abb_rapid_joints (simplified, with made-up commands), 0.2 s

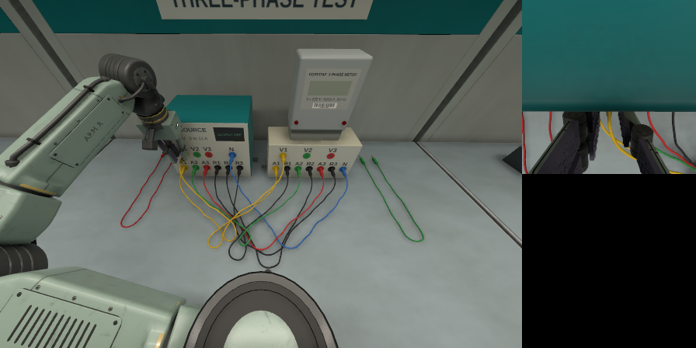R joints -85 100 68 102 -101 -98 -19, 663 257 135, 21 0 -98, -2 -100 0, 19. Torso joints 596. Base. Head 0 46. Camera 237 0 487, 70 0 -72, 0 -100 0
MoveAbsJ [-85.4,99.6,67.5,102.5,-100.6,-98.2,-19.2], v10, fine, tool0;
g_MoveTo 19.2;
Set_torso [595.8];
Set_base [0.0,0.0,0.0];
Set_head [-0.1,45.8];

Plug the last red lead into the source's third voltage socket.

MoveAbsJ [-86.6,100.4,65.9,100.3,-101.7,-99.9,-16.5], v150, fine, tool0;
Set_base [0.2,0.0,0.0];
